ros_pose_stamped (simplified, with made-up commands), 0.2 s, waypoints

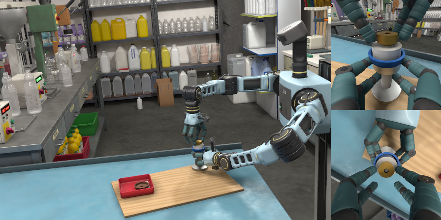R 533 44 144, -1 0 -100, 71 71 -1, 35, tips 19 -26 131, 19 26 131, -19 25 131, -19 -25 131. L 520 62 74, 54 -83 -18, -84 -54 0, 45, tips 19 32 130, 19 -29 131, -19 -15 131, -19 19 130. Base. Camera 582 1732 771, 4 -96 -27, -100 -2 -8
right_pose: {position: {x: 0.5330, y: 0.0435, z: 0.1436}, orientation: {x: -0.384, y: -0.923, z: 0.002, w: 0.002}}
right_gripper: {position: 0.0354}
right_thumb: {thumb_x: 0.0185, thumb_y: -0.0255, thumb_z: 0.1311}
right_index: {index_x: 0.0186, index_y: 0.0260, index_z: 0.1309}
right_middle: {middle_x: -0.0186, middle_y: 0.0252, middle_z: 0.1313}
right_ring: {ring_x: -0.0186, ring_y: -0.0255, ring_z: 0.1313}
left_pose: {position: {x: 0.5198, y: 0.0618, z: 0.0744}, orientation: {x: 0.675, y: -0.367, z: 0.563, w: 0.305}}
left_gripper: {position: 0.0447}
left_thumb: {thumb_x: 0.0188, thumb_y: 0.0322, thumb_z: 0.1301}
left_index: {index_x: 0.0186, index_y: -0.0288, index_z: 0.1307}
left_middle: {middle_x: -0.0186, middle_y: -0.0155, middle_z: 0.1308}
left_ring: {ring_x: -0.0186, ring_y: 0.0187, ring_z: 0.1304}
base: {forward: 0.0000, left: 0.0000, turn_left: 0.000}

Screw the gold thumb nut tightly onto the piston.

right_pose: {position: {x: 0.5331, y: 0.0436, z: 0.1438}, orientation: {x: -0.402, y: -0.916, z: 0.002, w: 0.000}}
right_thumb: {thumb_x: 0.0188, thumb_y: -0.0263, thumb_z: 0.1311}
right_index: {index_x: 0.0186, index_y: 0.0265, index_z: 0.1307}
right_middle: {middle_x: -0.0186, middle_y: 0.0254, middle_z: 0.1313}
right_ring: {ring_x: -0.0186, ring_y: -0.0251, ring_z: 0.1310}
left_pose: {position: {x: 0.5198, y: 0.0618, z: 0.0747}, orientation: {x: 0.674, y: -0.367, z: 0.563, w: 0.306}}
left_gripper: {position: 0.0301}
left_thumb: {thumb_x: 0.0188, thumb_y: 0.0054, thumb_z: 0.1222}
left_index: {index_x: 0.0186, index_y: 0.0127, index_z: 0.1097}
left_middle: {middle_x: -0.0186, middle_y: 0.0211, middle_z: 0.1073}
left_ring: {ring_x: -0.0186, ring_y: -0.0188, ring_z: 0.1089}
base: {forward: -0.0001, left: 0.0000, turn_left: 0.000}
